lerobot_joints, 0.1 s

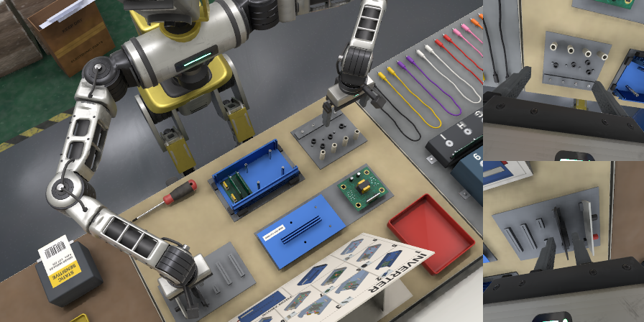R joints 84 41 -85 73 -94 90 -150, 541 -266 67, 0 0 -100, 4 -100 0, 30. L joints 99 76 -94 125 -85 93 -132, 345 305 121, 0 0 -100, 0 -100 0, 110. Torso joints 347. Base. Camera 835 -209 1155, -43 17 -89, 48 87 -7
{"right_j1.pos": 84.1, "right_j2.pos": 40.8, "right_j3.pos": -84.9, "right_j4.pos": 72.9, "right_j5.pos": -94.5, "right_j6.pos": 90.0, "right_j7.pos": -150.5, "right_grip.pos": 27, "left_j1.pos": 99.3, "left_j2.pos": 76.3, "left_j3.pos": -94.0, "left_j4.pos": 124.5, "left_j5.pos": -85.3, "left_j6.pos": 92.9, "left_j7.pos": -131.7, "left_grip.pos": 100, "t1.pos": 346.6, "forward.pos": 0.0, "left.pos": 0.0, "turn_left.pos": 0.0}

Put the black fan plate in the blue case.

{"right_j1.pos": 82.5, "right_j2.pos": 40.7, "right_j3.pos": -85.4, "right_j4.pos": 72.7, "right_j5.pos": -95.3, "right_j6.pos": 88.1, "right_j7.pos": -151.0, "right_grip.pos": 27, "left_j1.pos": 99.3, "left_j2.pos": 76.3, "left_j3.pos": -94.0, "left_j4.pos": 124.5, "left_j5.pos": -85.3, "left_j6.pos": 92.9, "left_j7.pos": -131.7, "left_grip.pos": 100, "t1.pos": 346.7, "forward.pos": 0.0, "left.pos": 0.0, "turn_left.pos": 0.0}
